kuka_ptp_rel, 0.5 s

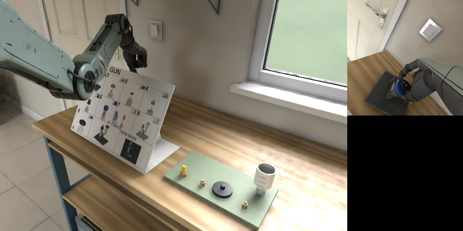R joints -35 44 67 -8 -74 12, 718 430 180, 1 0 -100, 93 37 1, 12, tips -3 34 149, 42 77 149, 8 54 83, -13 51 74. Torso joints 692. Camera 85 -442 565, 62 61 -49, 71 -71 2

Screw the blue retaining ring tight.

PTP_REL {A1 -0.01, A2 -0.04, A3 0.11, A4 -0.01, A5 -0.06, A6 0.00}
GRIP(9.6)
SET_thumb({thumb_x 9.7, thumb_y -3.9, thumb_z -0.9})
SET_index({index_x -7.6, index_y 3.7, index_z -0.8})
